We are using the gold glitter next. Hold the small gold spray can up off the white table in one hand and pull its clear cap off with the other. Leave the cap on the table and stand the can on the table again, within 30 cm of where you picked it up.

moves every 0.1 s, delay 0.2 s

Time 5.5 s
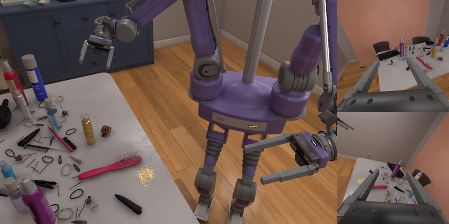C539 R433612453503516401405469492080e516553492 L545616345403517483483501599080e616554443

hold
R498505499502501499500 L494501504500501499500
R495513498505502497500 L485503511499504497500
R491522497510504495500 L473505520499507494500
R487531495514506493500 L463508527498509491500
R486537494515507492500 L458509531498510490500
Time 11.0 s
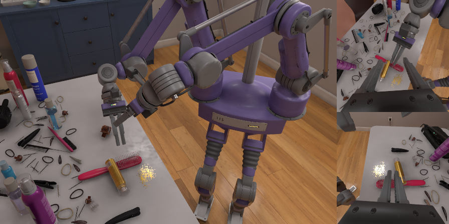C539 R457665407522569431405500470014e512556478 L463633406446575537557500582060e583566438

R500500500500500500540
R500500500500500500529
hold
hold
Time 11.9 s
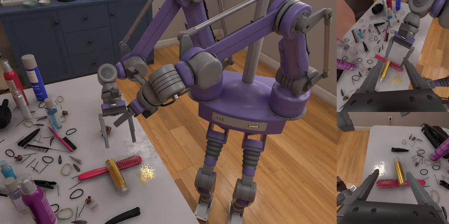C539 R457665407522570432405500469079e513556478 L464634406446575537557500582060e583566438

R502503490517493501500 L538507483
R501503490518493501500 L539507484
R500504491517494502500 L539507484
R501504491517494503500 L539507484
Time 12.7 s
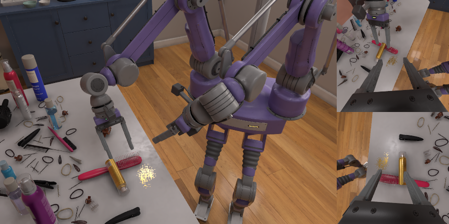C539 R459667400526593476411514456063e512559470 L495639393445575537557500582060e598559439

R498506491516495508500 L510502495
R498506491516496509500
R498506491515496510500
R498507492514496511500 L500500501
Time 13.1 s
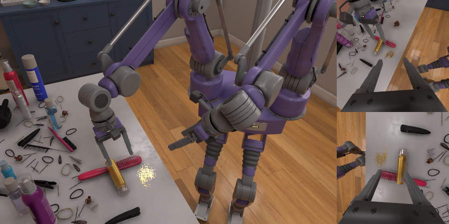C539 R458670396517599501413515453063e511563463 L504641389445575537557500582060e601558440

R497507492513497512500
R497506491513497513500
R497506491512497514500
R497506491511498514500
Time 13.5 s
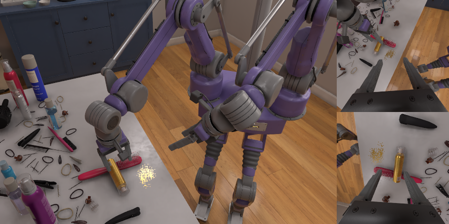C539 R457672392500597523413511452063e511568455 L504641389446575537557500582060e601558440

R498505493508499512500
R499504495505499509500
hold
R499500499501500501500
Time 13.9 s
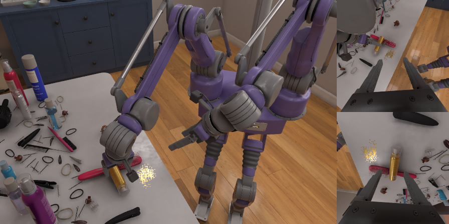C539 R456675388481591537413502450063e512574447 L504641389446575537557500582060e601558440

hold
hold
R499509504
R496518508
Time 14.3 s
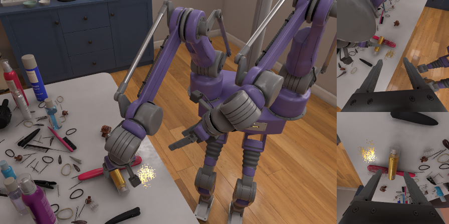C539 R456675388477589539414500450063e512575446 L504641389446575537557500582060e601558440

R493525511499499500500
R492529512
R494525511499500499500
R496518508500500499460
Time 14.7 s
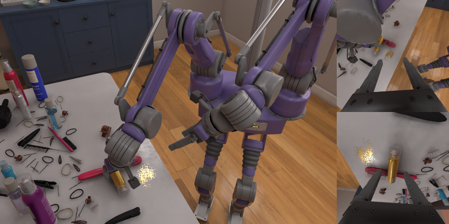C539 R454682391477589539414500449063e511576445 L504641389446575537557500582060e601558440

R497510505500500500460
R498505502500500500460
R500502501500500500460
R500501500500500500460
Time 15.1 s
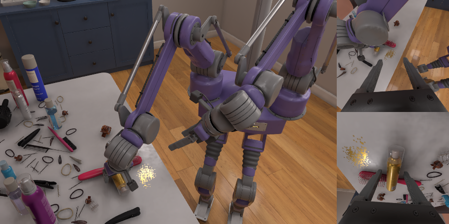C539 R452690394477590538414500449058e509578444 L504641389446575537557500582060e601558440

R500500500500500500490
R500500500500500500490
R500500500500500500490
hold
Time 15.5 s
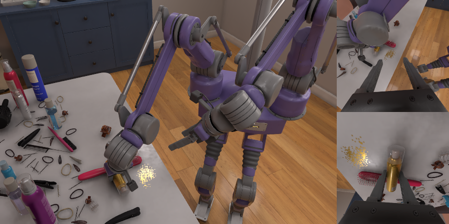C539 R452691394477590538414500449033e508579444 L504641389446575537557500582060e601558440

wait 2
R500493500
R500485500
R500475500
R500470500500500499500
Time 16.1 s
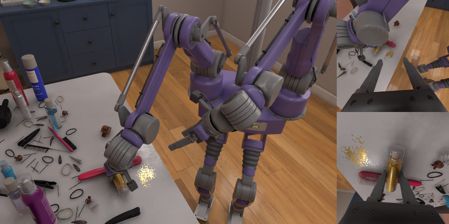C539 R452690394477590538414500449033e509578444 L504641389446575537557500582060e601558440

R501478501497501496500
R502489501495502492500
R503494501492503488500
R503495501490503486500
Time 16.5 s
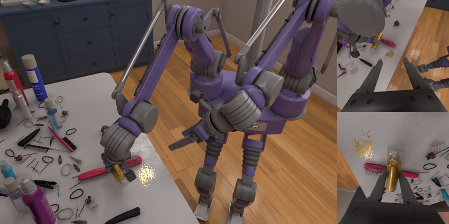C539 R452679395480591537414501450033e510573449 L504641389446575537557500582060e601558440

R503494502489503486500
R504493502488504486500
R503493501488504487500
R503493501487504488500
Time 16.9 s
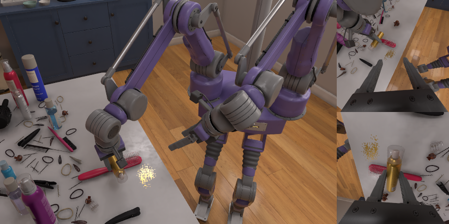C539 R453677395499597525413511452033e508570454 L504641389446575537557500582060e601558440

R503492501486504489500
R503492501486504489500
R502492501485504490500
R501492500485504491500
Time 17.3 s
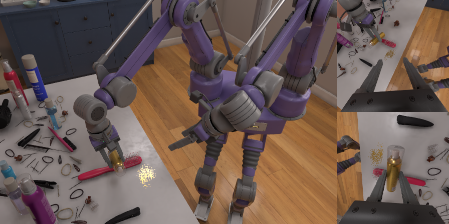C539 R455674395518598505413518455033e507567459 L504641389446575537557500582060e601558440

R501492501485504492500
R501492501484505492500 L499500500
R501492501483505493500 L493499501
R501492501484505494500 L485497504
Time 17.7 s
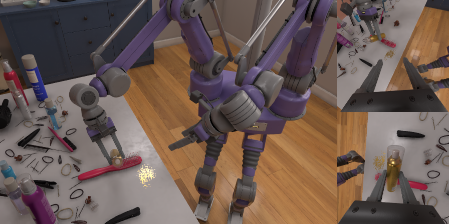C539 R455670396531593482413520456033e506564465 L504641389446575537557500582060e601558440

R500492502484505494500 L475496506
R500492503483505495500 L468495508
R499492503483505496500 L465494509
R499492503483505497500 L465494509
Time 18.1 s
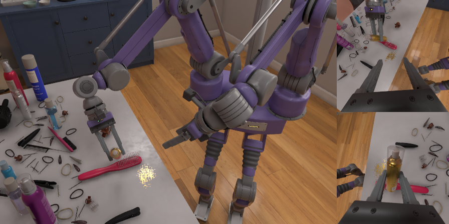C539 R456667396537583458411518458033e505562469 L498640390446575537557500582060e599559439

R499493503483505497500 L465494509
R499494504483505497500 L465494509
R499494504483505498500 L465494509
R499495505483505499500 L465495508
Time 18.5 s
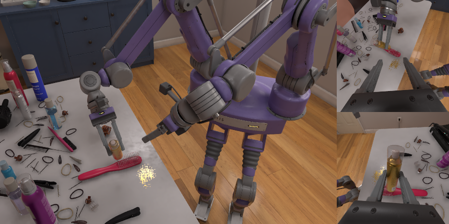C539 R455664398537567436409512461033e504562473 L483637394446575537557500582060e592562437

R498496505482505499500 L465494509
R498497505483505499500 L467494509500500500500
R498497505487503500500 L473496507
R499498504491502500500 L481497504
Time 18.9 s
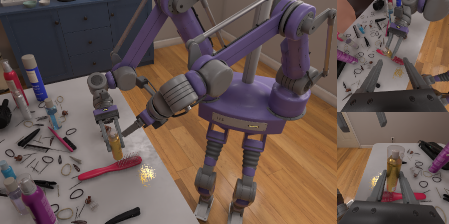C539 R455661400533547418406505465033e500564474 L468635398446575537557500582060e584567435

R500499501495501500500 L491498502
hold
hold
hold
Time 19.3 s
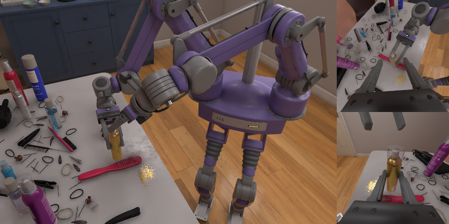C539 R454661401529534411405500469033e495566474 L460634400446576537557500582060e578571434

L496506502
L491512506
L486518510
L484521511
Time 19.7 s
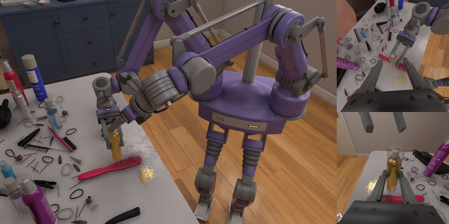C539 R454661401529534411405500469033e495566474 L458635401446575537557500582060e578571434

L486519510
L490514507500500500468
L495508504
L497503502
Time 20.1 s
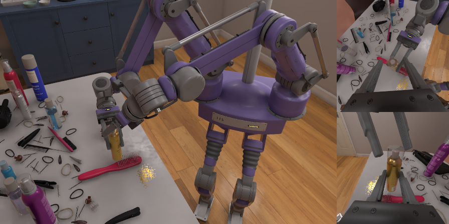C539 R454661401529534411405500469033e495566474 L452643405446576537557500582060e574575434

hold
hold
R500500500
hold
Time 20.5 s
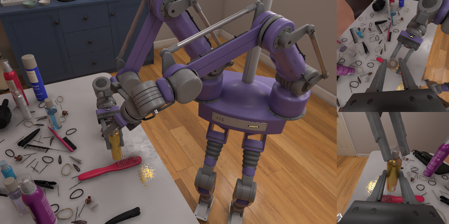C539 R454661401529534411405500469033e495566474 L451645406446576537557500582033e572576434

L500500501500500500493
L500500500500500500504
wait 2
L500495500
L500490500
L500484501
L501481500
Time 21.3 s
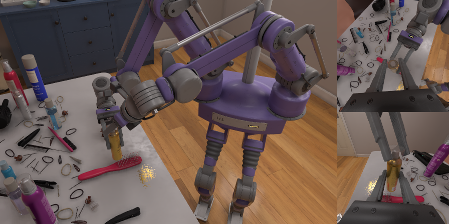C539 R454660401530534411405500469033e495566474 L451644406446576537557500582033e572576434

L500483500
L500484500
L500486500
L500489500
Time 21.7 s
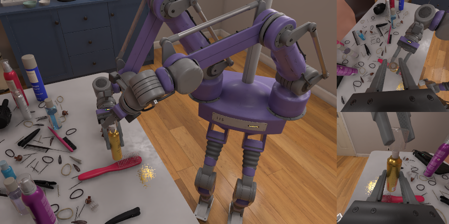C539 R454661401529534411405500469033e495566474 L451636406446576537557500582033e573574435

L500494500
hold
hold
hold
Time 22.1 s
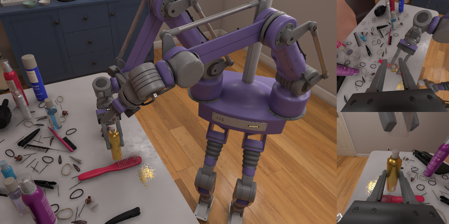C539 R454661401529534411405500469033e495566474 L451632406446576537557500582033e574574435

L510501493500499500500
L521502485500498500500
L533502476500496500500
L541502470500495500500
L545503467500495500500
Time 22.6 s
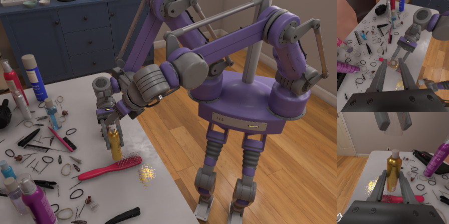C539 R454661401530534411405500469033e495566474 L455633403445575536556500583033e577572435

L546505467500495499500
L544512468500495499500
R499500501500501500500 L541519470500495500500
R493500507500503500500 L535531474500495500500
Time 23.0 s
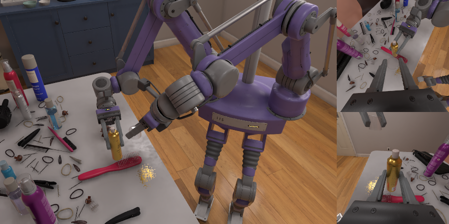C539 R454661401530534411405500469033e495566474 L474634389443575532549500587033e588565435

R486500515500505500500 L528541479500495499500
R476501524500507500500 L518549486500495499500
R469501530500509500500 L509553492500495499500
R466501533500510500500 L503556496500495499500
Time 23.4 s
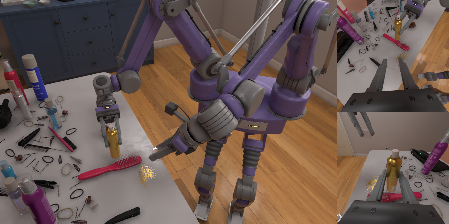C539 R451661404526534410404500473033e494566475 L489647378440575528542500591033e592565432

R466501533500510500500 L501556499500495499500
R466501533500510500500 L500556500
R467502534500510500500 L500554500499498500500
R468508533500511500500 L500543499
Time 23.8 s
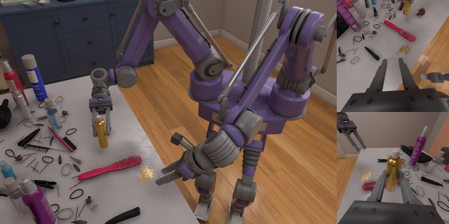C539 R437661418513534407401500486033e490567481 L492670376439575524535499594033e588571426

R470516530500511500500 L500530500
R475527524500509500500 L500517500
R482535518500506500500 L500509500
R490531510500503500500
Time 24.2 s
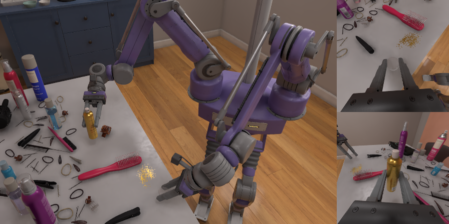C539 R424665431498534406400500502033e484571486 L492689376438575522533500594033e582579420

R496522504 L500501500500500500527
R499513500
R500507499
hold
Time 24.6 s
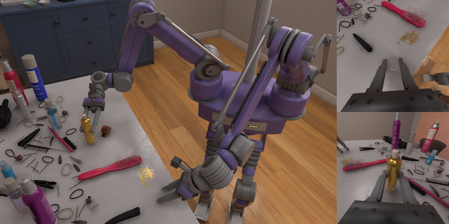C539 R418677437493533406400500507033e474580488 L491691376438576522534500594033e582581419

hold
hold
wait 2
R500501500500500500540 L503488499
R500501500500500500540 L505477498500499500500
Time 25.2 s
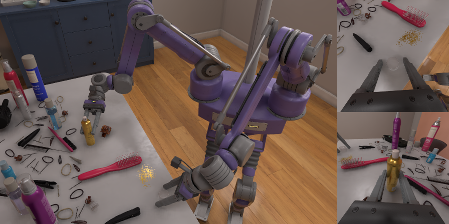C539 R418679436493534406400500507033e473581488 L492691376438576522534500594060e582581419

R500500500500500500540 L503470495500494500500
R501499501500500500529 L498470492500488500500
R501497508 L490477489500484500500
R501494518 L482486486500482500484
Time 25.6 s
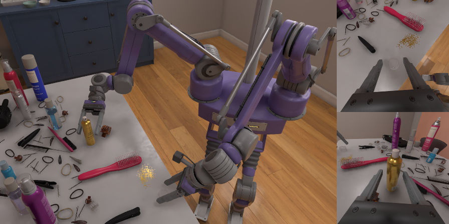C539 R418679436493534406400500507066e473582488 L493683375438576520530500595060e585576422

R502490530 L476495486500481500500
R503486539 L475501486500480500500
R504484543 L475504487500480500500
R504484542 L475505486500481500500
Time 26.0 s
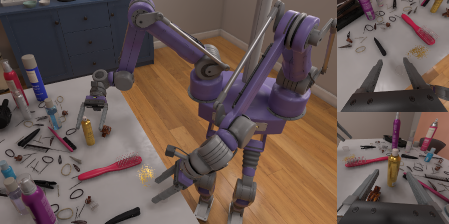C539 R419676444493534406400500508080e474580492 L486677369435576504505500600056e585572426

R503487534 L475505486500481499500
R502491524 L477505487500481499500
R501496513 L481504489500484500500
L487503492499489500500
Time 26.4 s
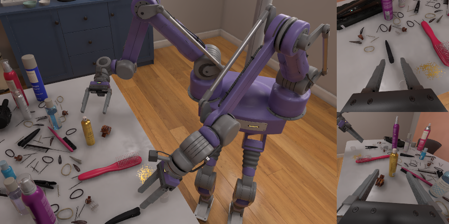C539 R420670461493534406400500508080e477575501 L475679363437576485477499597044e579575427

L493502496499494500500
hold
hold
hold
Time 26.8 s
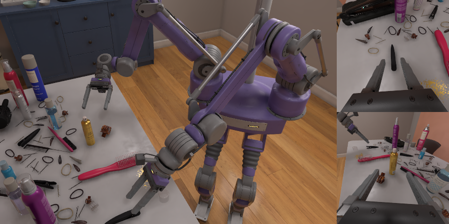C539 R421669464493534406400500507080e478575503 L469680360441577474460500592044e575578427

L495512497
L489524495
L487527494
L490523495500500500469
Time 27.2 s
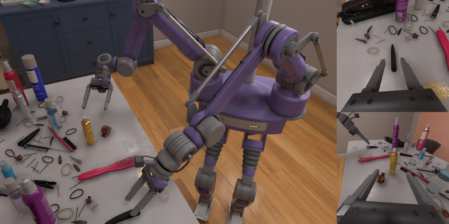C539 R421669464493534406400500507080e477575503 L468683359441576474460500592044e574580427

L494514497
L497506499
L499502500
hold
